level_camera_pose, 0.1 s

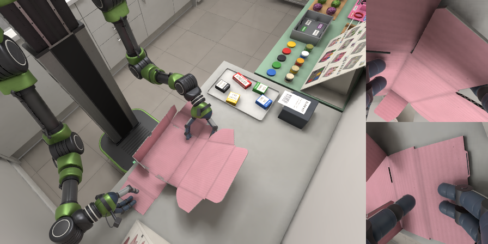R -265 803 141, 51 78 37, -49 61 -62, 26, tips 0 -22 146, 12 21 147, -12 21 147. L 4 809 383, -7 68 -73, 95 -18 -26, 94, tips 0 56 145, 12 -54 146, -12 -54 147. Base. Camera 844, -8 87 49, 100 9 0
R434701285551578537451561438026t500500500i500500500m500500500 L501702346493568427595482474094t500500500i500500500m500500500 B500500500

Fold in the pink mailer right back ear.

R434701285551578537451561438025t500499500i500501500 L501705346495569427594480474094i500498502
